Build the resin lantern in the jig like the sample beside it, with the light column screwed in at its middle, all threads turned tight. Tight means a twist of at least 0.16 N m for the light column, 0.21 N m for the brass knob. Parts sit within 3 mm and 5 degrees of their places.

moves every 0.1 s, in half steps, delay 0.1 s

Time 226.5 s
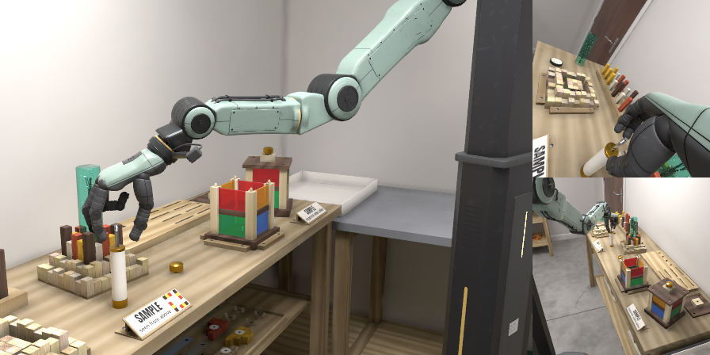C512 R430585508487599496406487468042t519525649i531587650m508587650r487549579e538525569

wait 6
R498500500498494500500
R496502501498490500500
R496504501500488502500
R498502500500488502500
R500504500500488500500
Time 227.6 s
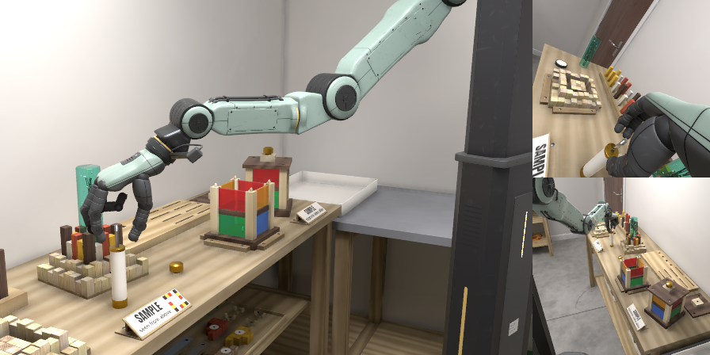C512 R429586508487599495409486461042t519525649i531587650m508587650r487549579e537525570

R500506500500488500500
R500504500500488500500
R500504500498488500500
R498506502498488500500
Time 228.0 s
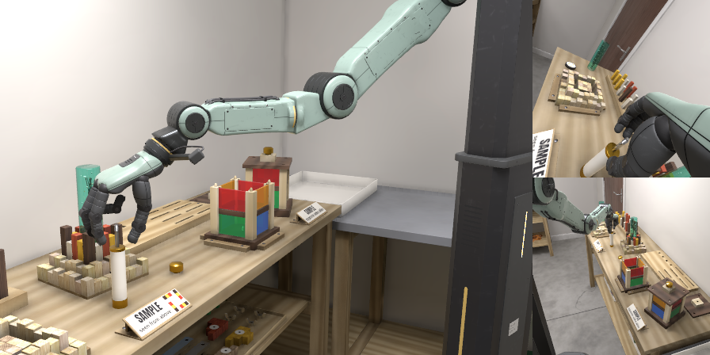C512 R429587508487599493413486452042t519525649i531587650m508587650r487549579e535524571

R500508502500488500500
R500510500500490500500
R500514500500494498500
R500520500500496498500
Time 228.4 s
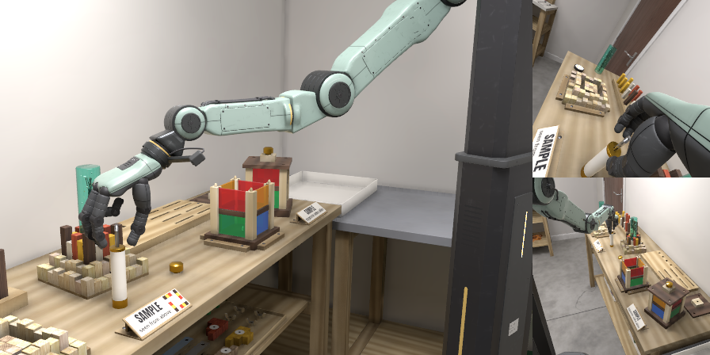C512 R429589508488599492417486446042t519525649i531587650m508587650r487549579e533522572

R500522500
R502516502
hold
hold
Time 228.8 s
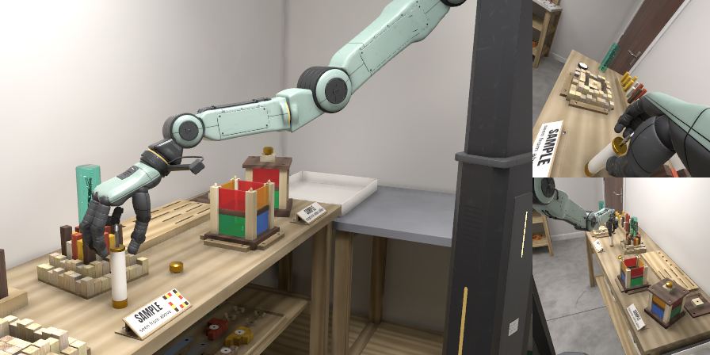C512 R429593508489599492418486444042t519525649i531587650m508587650r487549579e532521572

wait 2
Rt500505500i500496500m500496500
Rt500507500i500494500m500495500
Ri500494500m500495500
Rt500506500i500494500m500494500
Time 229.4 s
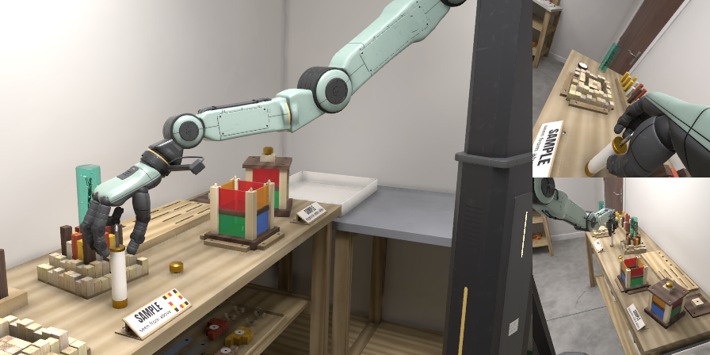C512 R429593508488599492418486445033t520530649i531582650m508583650r487549579e532521572

Rt500505500i500494500m500494500
Rt500505500i500494500m500494500
Rt500500499i500494500m500498500
Rt500503499i499498499m500498499
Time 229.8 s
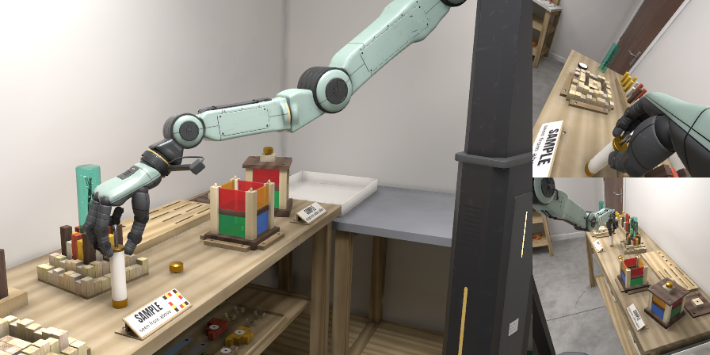C512 R429593508488599492418486445023t520534649i531576651m508577651r487549579e532521572

Rt500508498i499497499m500497499r500500499
Rt501514497i499496498m500495498r500500496
R500494500t501511498m500496499
R500486500m500495498r500500496
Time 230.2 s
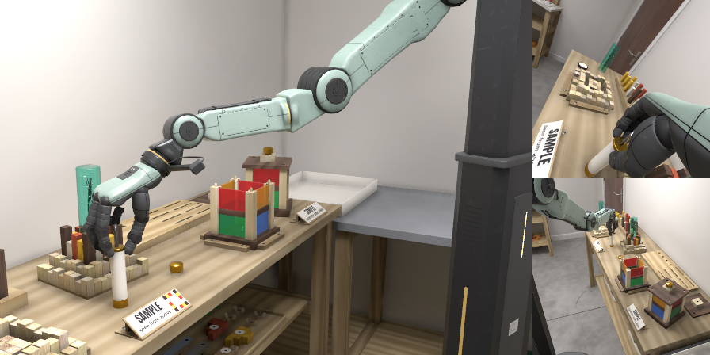C512 R429593508489599492418486445021t519535649i531575650m508577650r487549577e532521572

R500482500r500500497
Rr500500497
Rt501511497i499495499m499495498r500501497
R500498500t501513497m499494498r500501497
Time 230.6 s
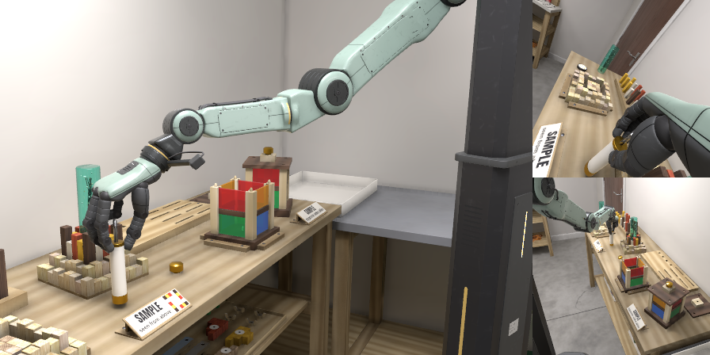C512 R429591508489599492418486445021t519535649i531575650m509577650r487549573e533522572

Rt501514496i499494498r500501497
Rr500501497
hold
R500490500i499493498m500493497r500501498e502492500
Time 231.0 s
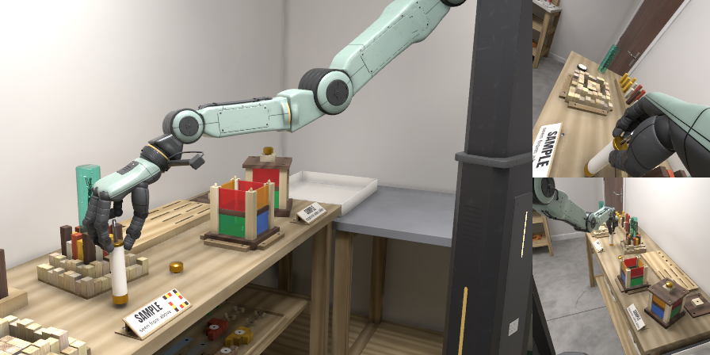C512 R429590508489599492418486445021t520536649i531575650m508577650r487550569e533522572

R500474500e502476500
R500464500e500464500
R502466502e500464500
R502478502e502476500
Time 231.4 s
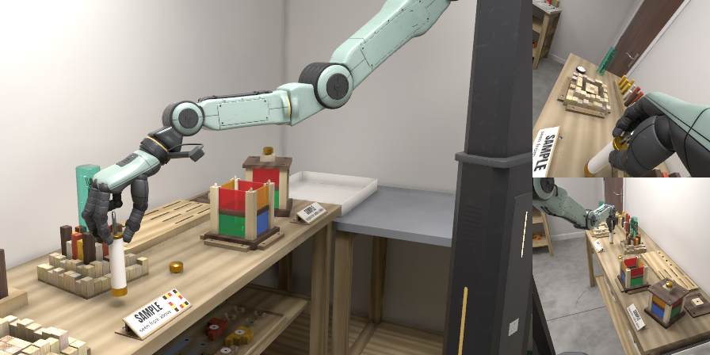C512 R429585508488599492418486445021t520536649i531575650m508577650r487551568e533516572

hold
hold
hold
hold
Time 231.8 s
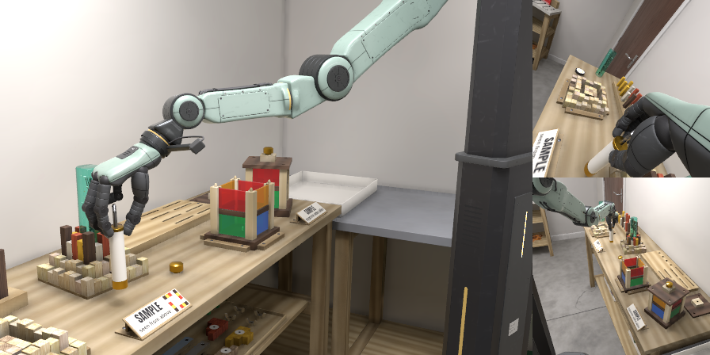C512 R429583508488599492418486445021t520536649i531575650m508577650r487551568e533515572

hold
R503472505
R507446513500498500500
R514442527
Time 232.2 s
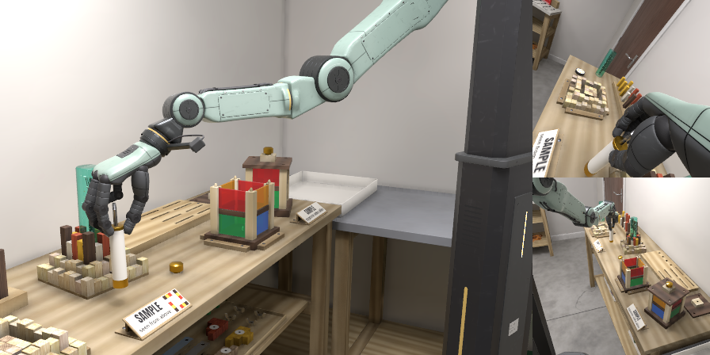C512 R429579509488599492418486444021t520536649i531575650m508577650r487551568e535518574

R522452542500496500500
R529456553500496500500
R536462566500496500500
R543470578500494500500
